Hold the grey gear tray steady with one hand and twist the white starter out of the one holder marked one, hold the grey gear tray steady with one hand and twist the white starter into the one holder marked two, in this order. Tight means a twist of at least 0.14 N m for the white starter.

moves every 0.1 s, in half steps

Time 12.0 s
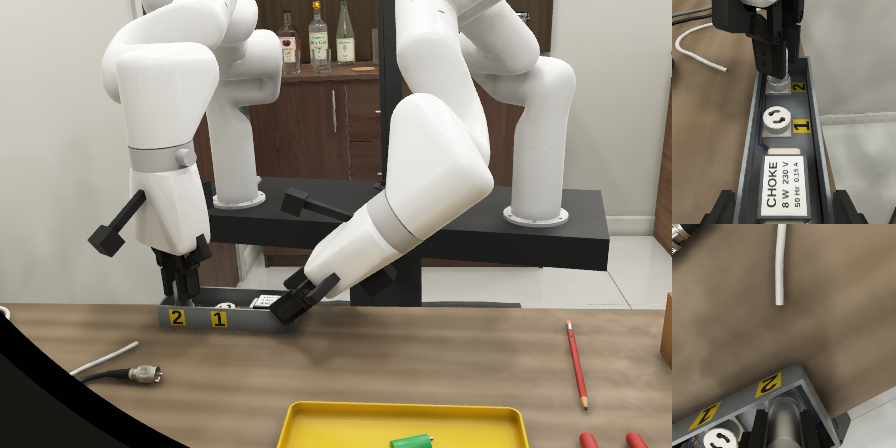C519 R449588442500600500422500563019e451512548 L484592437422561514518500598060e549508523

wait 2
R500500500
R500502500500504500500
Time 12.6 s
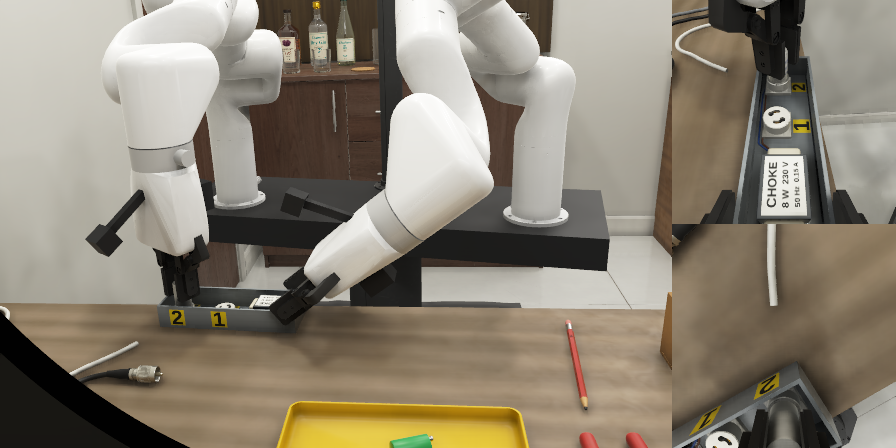C519 R449588442500600500429500570019e451512548 L484592437422561514518500598060e549508523

R500502500500582500500
R500502500500606500500
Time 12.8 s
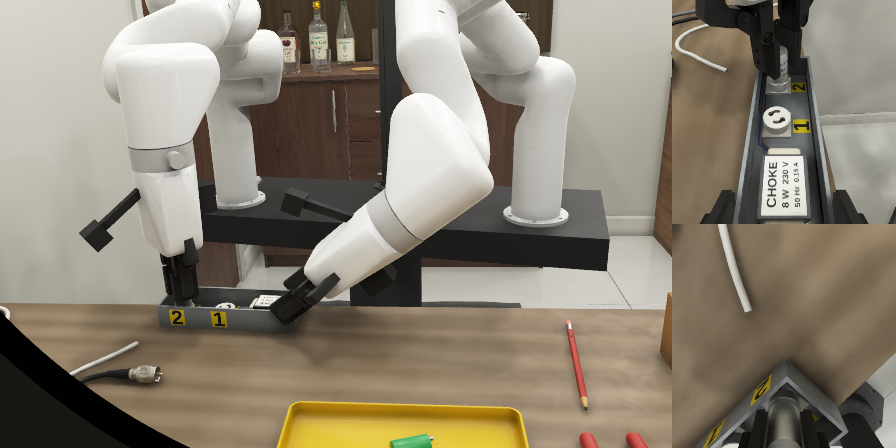C519 R449588442500600500452500588019e452512548 L484592437422561514518500598060e549508523

R500502500500612500500e520510498
R500502500500606500500
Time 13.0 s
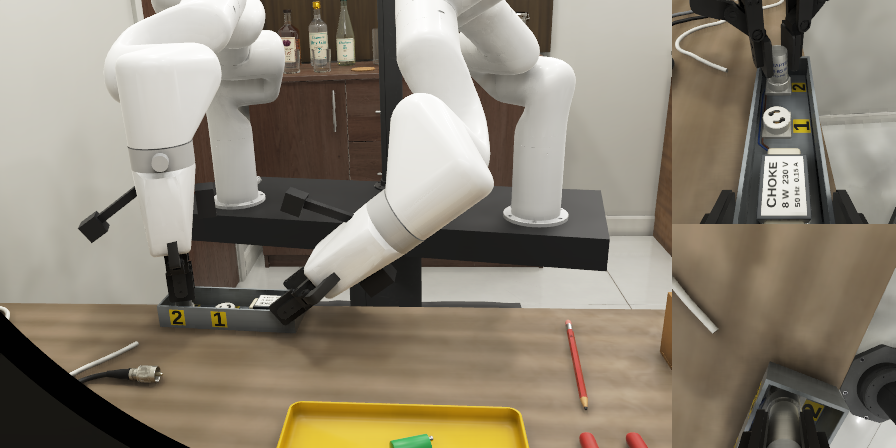C519 R449588442500600500488500599019e454513548 L484592437422561514518500598060e549508523

R500502500500590500500
R500502500500570500500
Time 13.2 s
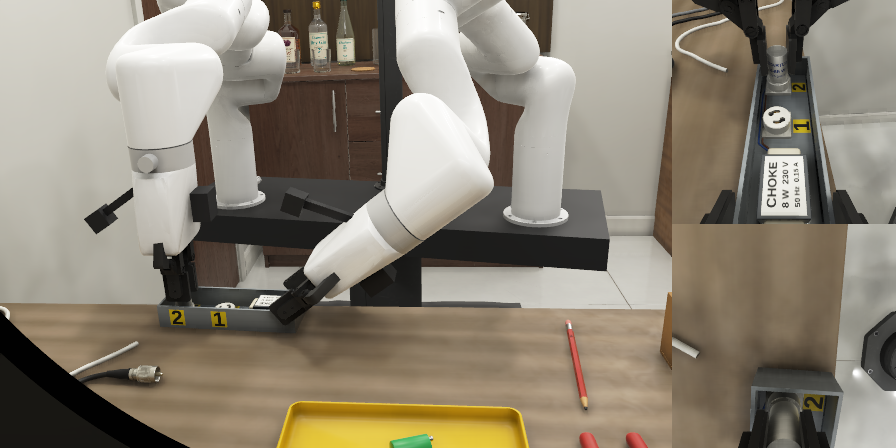C519 R449588442500600500517500599020e455513548 L484592437422561514518500598060e549508523

R500502500500540500500
hold
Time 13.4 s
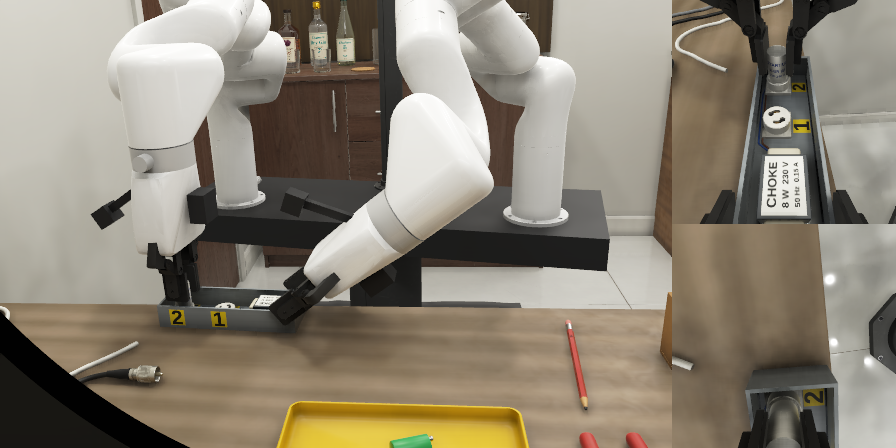C519 R449588442500600500528500596020e456513548 L484592437422561514518500598060e549508523

hold
hold
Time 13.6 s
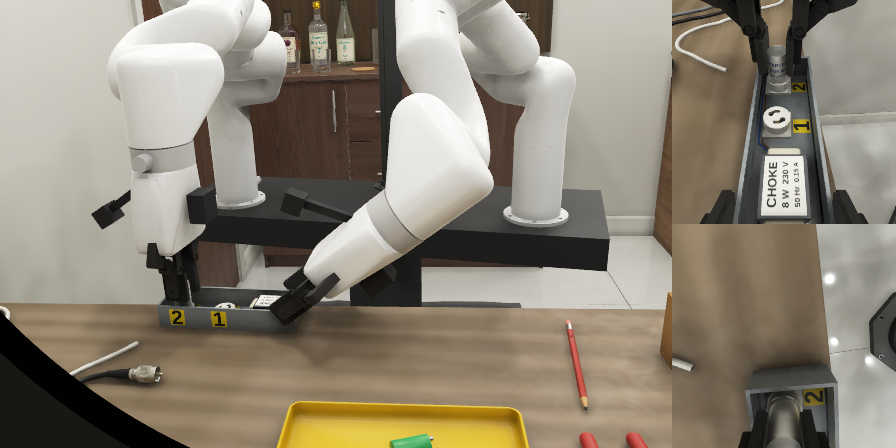C519 R449588442500600500528500596019e456513548 L484592437422561514518500598060e549508523

R498502500500502500520
R498498500
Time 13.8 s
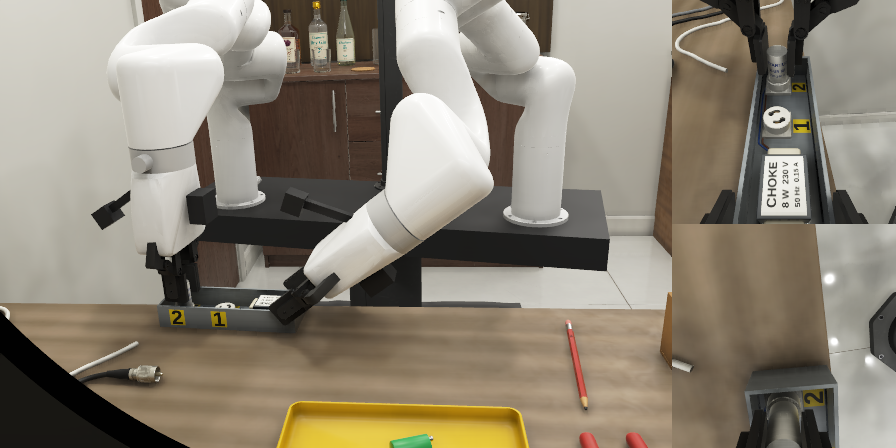C519 R449588442500600500528500596028e456513548 L484592437422561514518500598060e549508523

R500478500 L500502500
R502450500 L504502499
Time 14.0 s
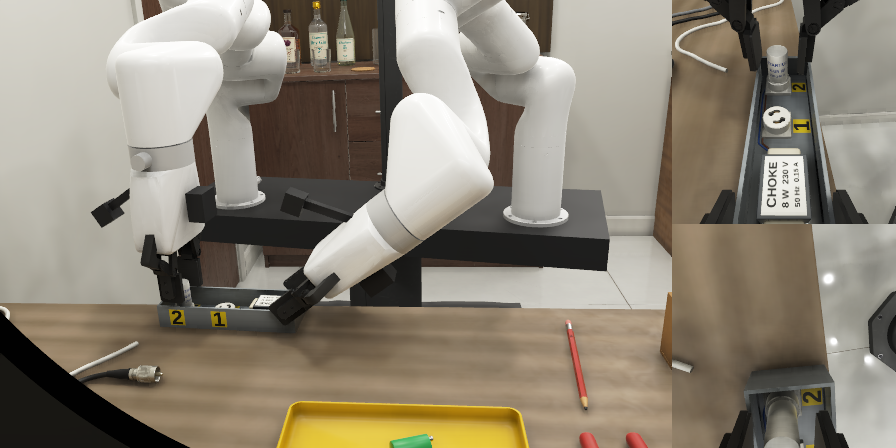C519 R449586442500600500529500596040e456513548 L484592437422561514518500598060e549508523

R501424504 L524502495
R498416513 L549502490
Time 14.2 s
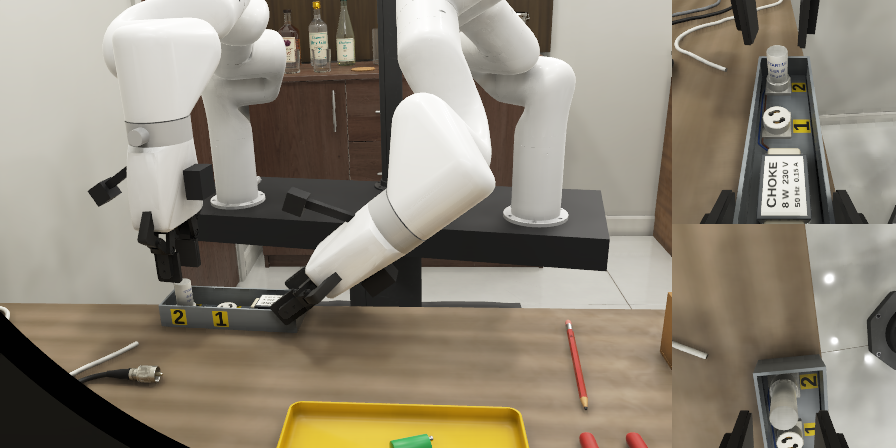C519 R449579443500600500529500596040e455511549 L485592437422561514518500598060e549508523

R498424521 L582502480
R500438522 L601502472
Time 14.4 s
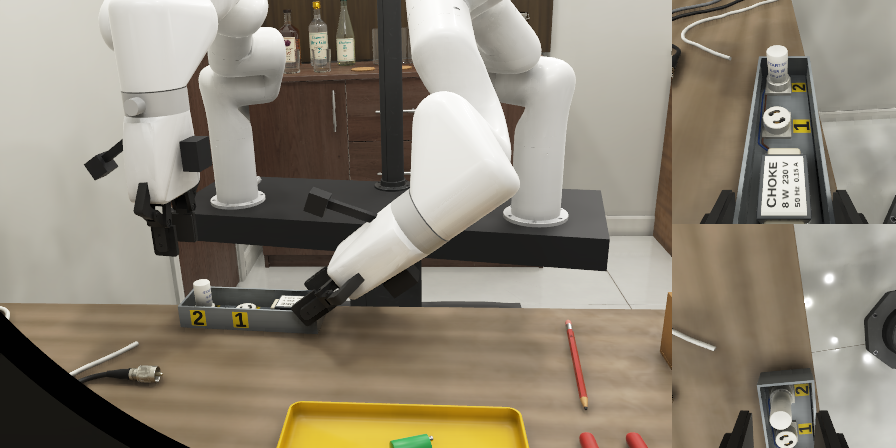C519 R449571445500600499529501596040e455508551 L493592435422561514518500598060e551506522

R500468518 L613502472e526494477
L617502471e526496477
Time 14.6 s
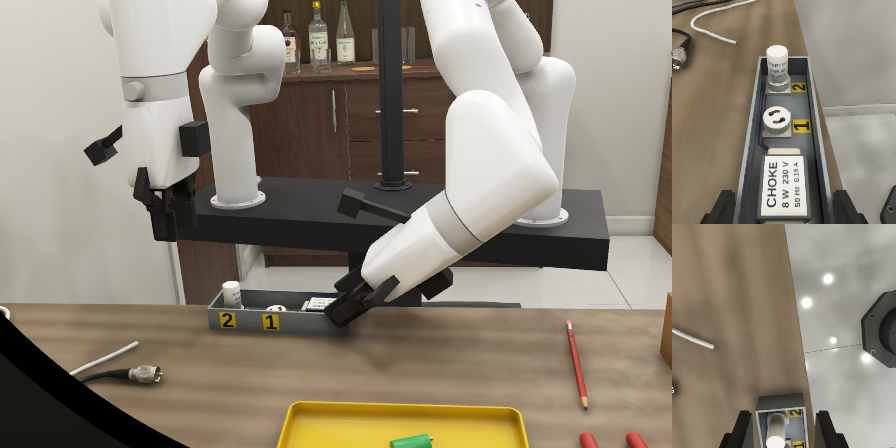C519 R449568446500600499529501596040e455505553 L503592433422561514518500598060e554505520

R500500502502500500500 L621502470e529500472
L621502470500500498500e533500469
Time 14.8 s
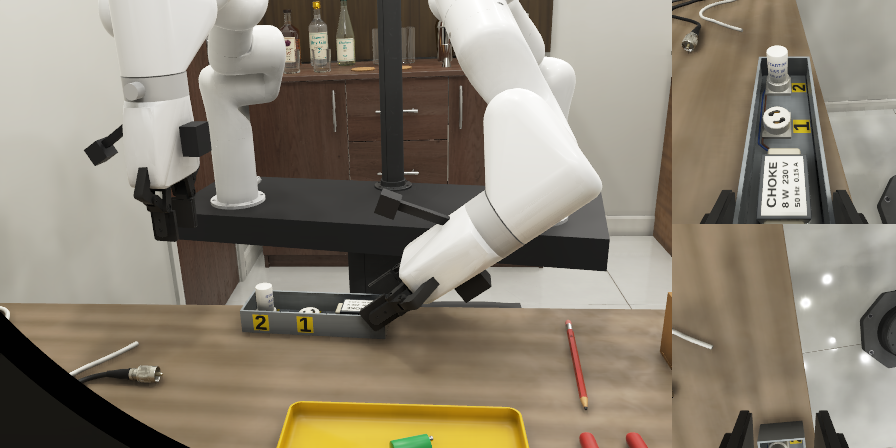C519 R449568447500600500529500596040e455505553 L514592431422561514518500598060e557505517

L615502473e533502469
L605502475e531504471
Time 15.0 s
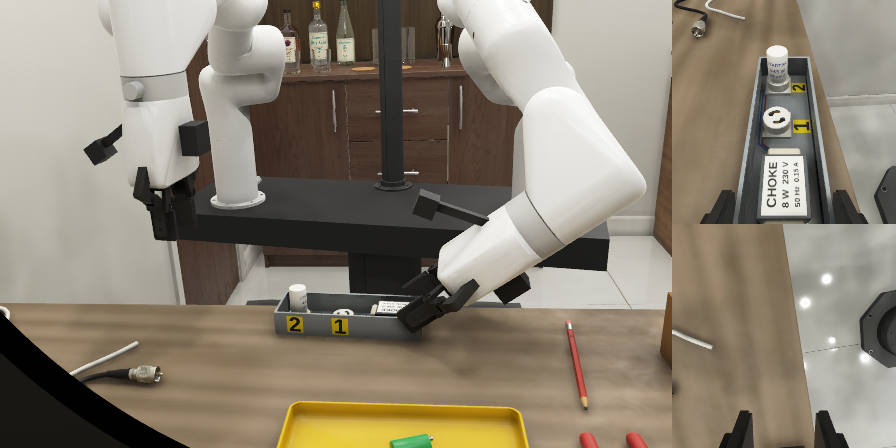C519 R449568446500600500529500596040e455505553 L524592428422561514518500598060e560505514

L588502479e526506475
L572502482
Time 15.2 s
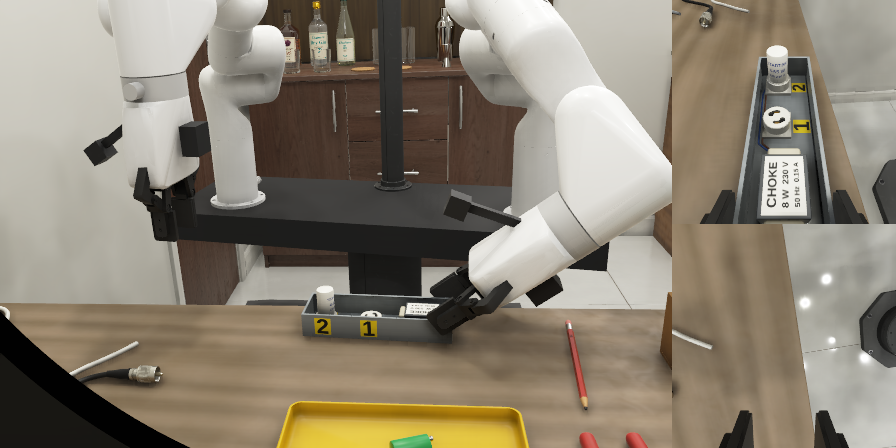C519 R449568446500600500529500596040e455505553 L532592427422561514518500598060e563506512

L543502490
hold
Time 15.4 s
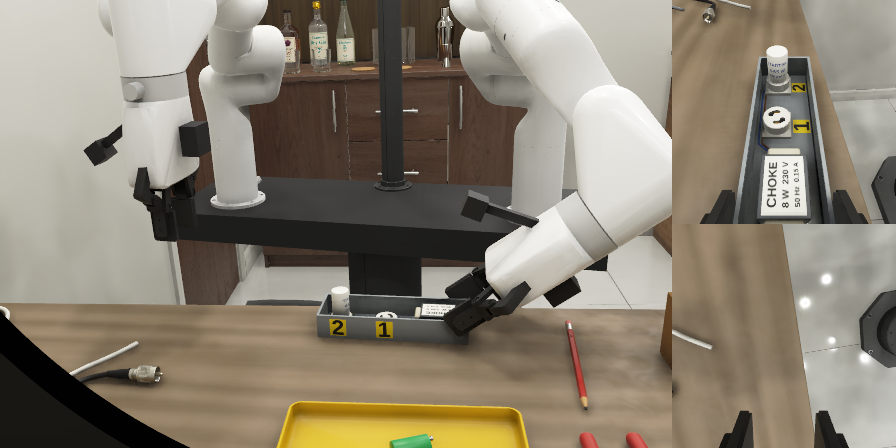C519 R449568446500600500529500596040e455505553 L535592426422561514518500598060e564506510

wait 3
L506502499
hold
R500502500
hold
hold
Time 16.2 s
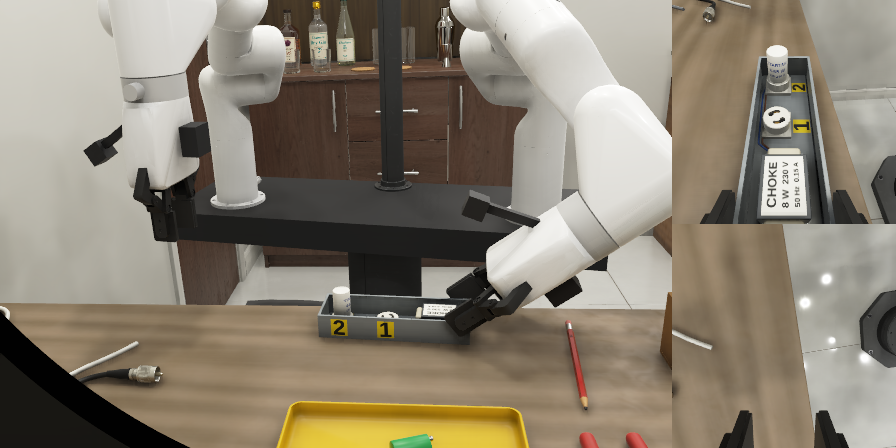C519 R449569446500600500529500596040e455505553 L536592426422561514518500598060e564507510

R500500500 L504502499500500498512
hold
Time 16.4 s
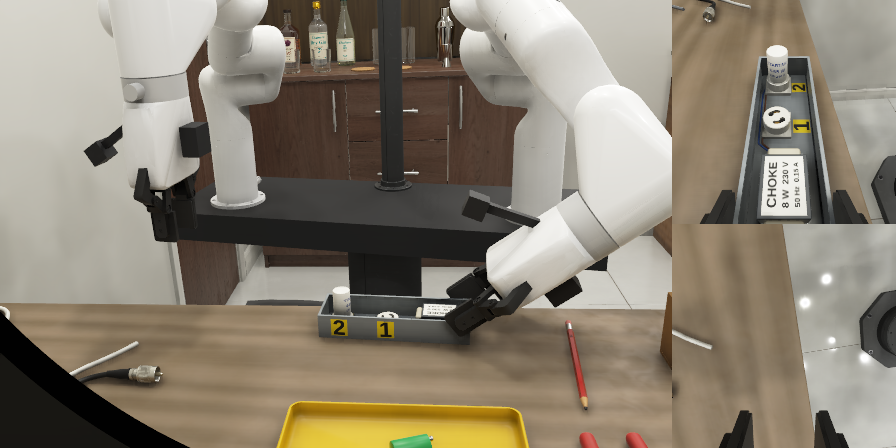C519 R449569446500600500529500596040e455505553 L536592426422561514518500598060e564507510

hold
hold
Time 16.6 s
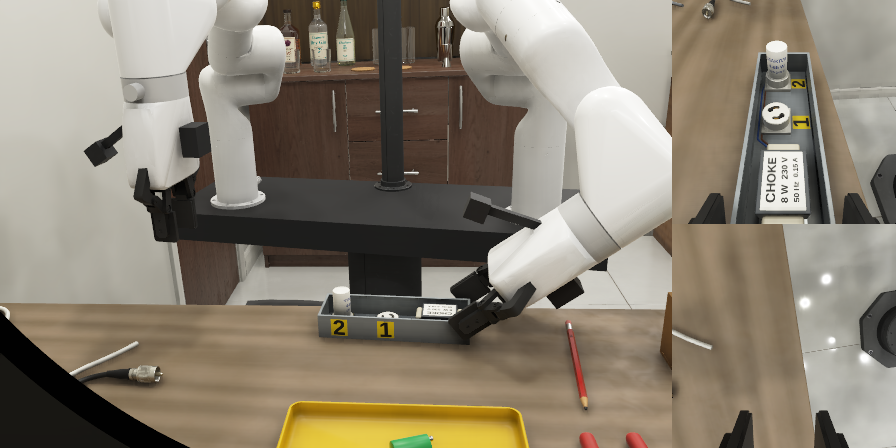C519 R449569446500600500529500596040e455505553 L536593426423562514518500598072e564507510

L506484499
L518466497
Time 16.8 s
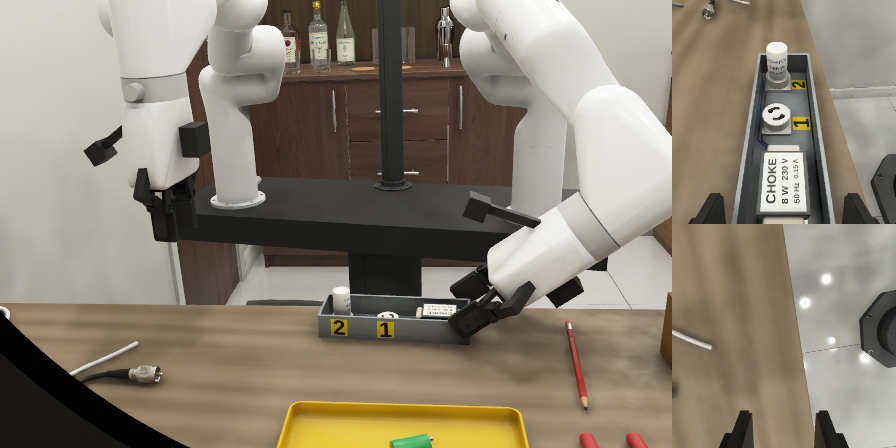C519 R449569446500600500529500596040e455505553 L536593426423562514518500598072e564506510

L536442495
L555428497
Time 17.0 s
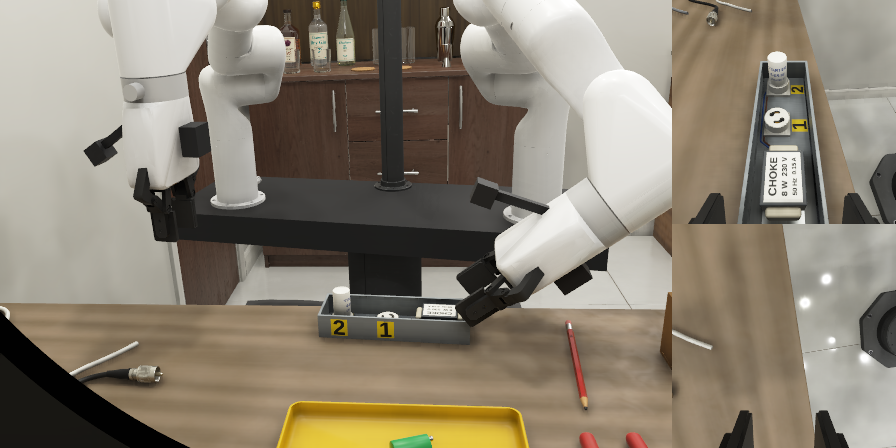C519 R449569446500600500529500596040e455505553 L539587425423562514518500598072e566504511

L562428506e525470513
L564438512
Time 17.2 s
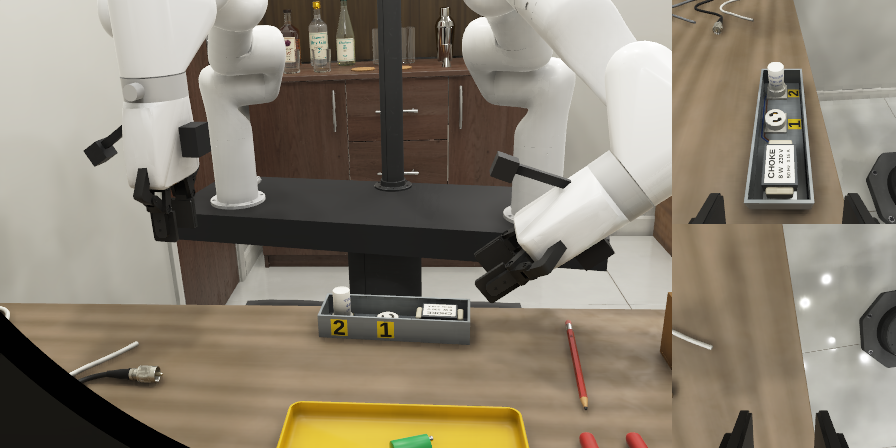C519 R449569446500600500529500596040e455505553 L545580425423562513518501598072e569501512

L542460516
L522478508
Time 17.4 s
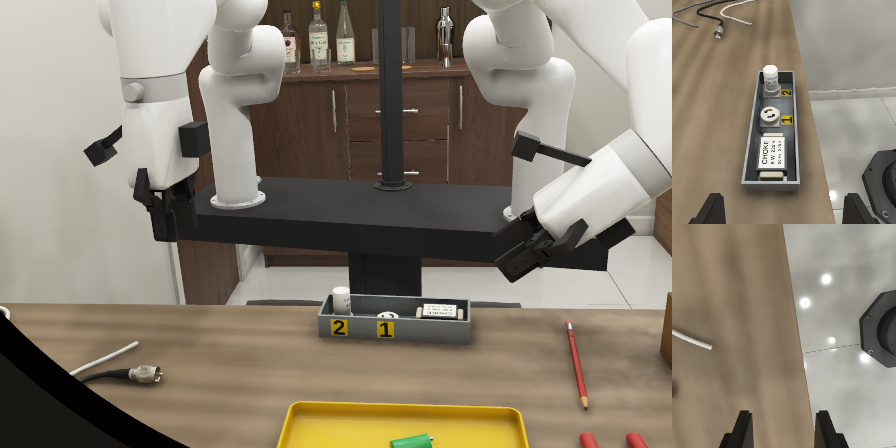C519 R449569446500600500529500596040e455505553 L550575427423562514518501598072e571498514

L507494503
hold
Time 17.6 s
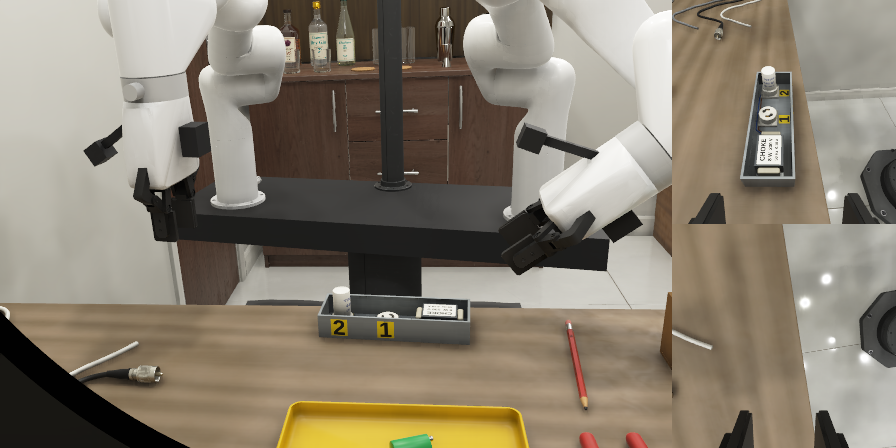C519 R449569446500600500529500596040e455505553 L551574427423562514518500598072e571498514

hold
L500500500
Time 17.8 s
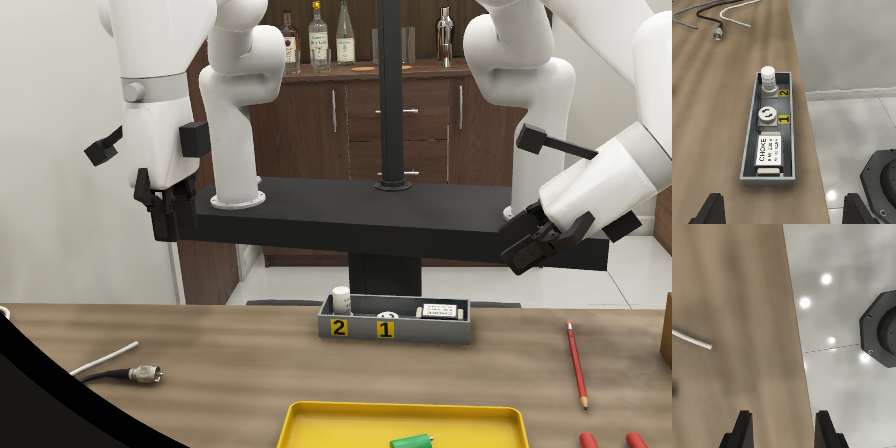C519 R449569446500600500529500596040e455505553 L551574427423562514518500598072e571498514

hold
hold
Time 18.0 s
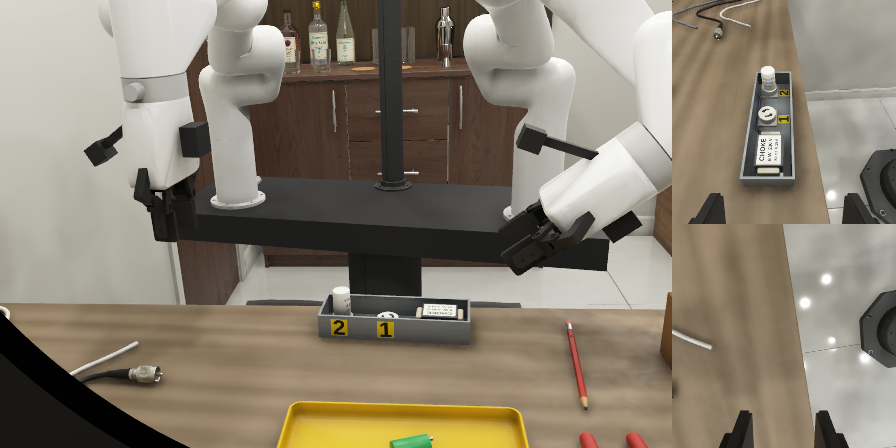C519 R449569446500600500529500596040e455505553 L551574427423562514518500598072e571498514

hold
hold
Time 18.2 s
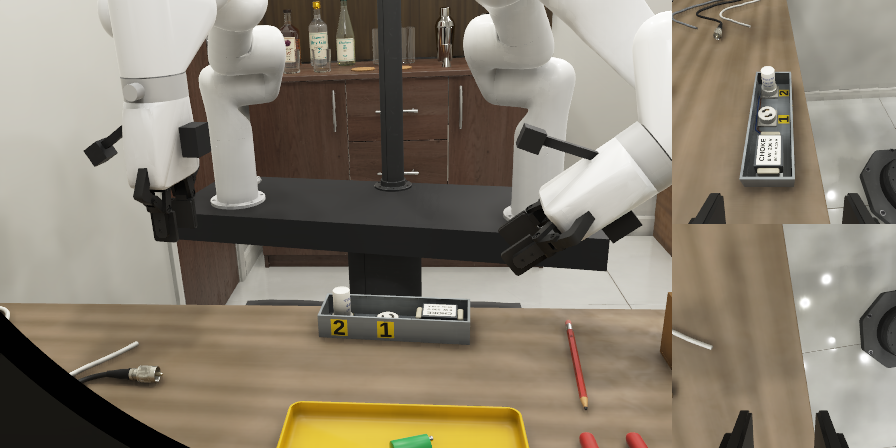C519 R449569446500600500529500596040e455505553 L551574427423562514518500598072e571498514

hold
hold
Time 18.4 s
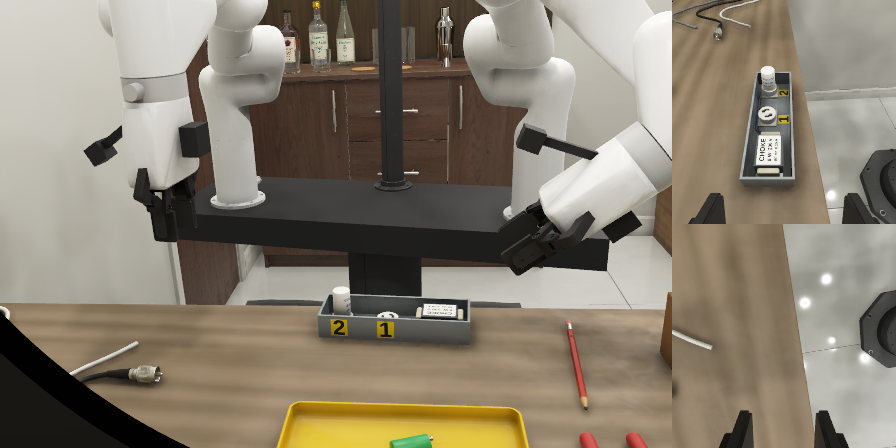C519 R449569446500600500529500596040e455505553 L551574427423562514518500598072e571498514

done
